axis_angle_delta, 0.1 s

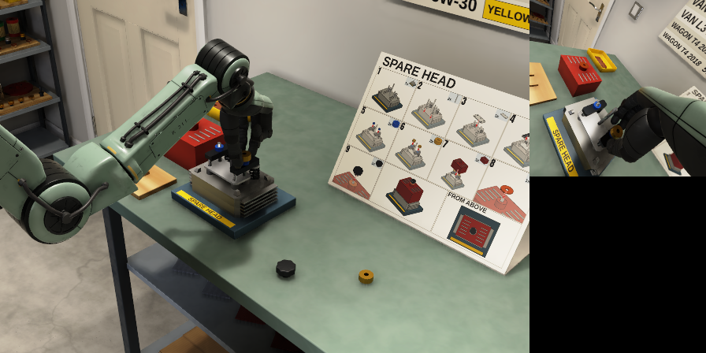R 708 -54 137, 0 -1 -100, 96 29 0, 29, tips 19 33 148, 31 80 150, 8 81 150, -14 49 78. Base. Camera -168 -759 785, 68 51 -53, 59 -80 0

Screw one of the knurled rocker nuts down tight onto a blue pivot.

position: 0.1 -0.1 0.2; rotation: 0.03 0.00 1.00 17.3; gripper: 2.1; thumb: 0.0 0.4 0.0; index: -0.1 -0.5 0.0; middle: 0.0 -0.4 0.0; ring: 0.0 0.0 0.2
base: 0.0 0.0 0.0
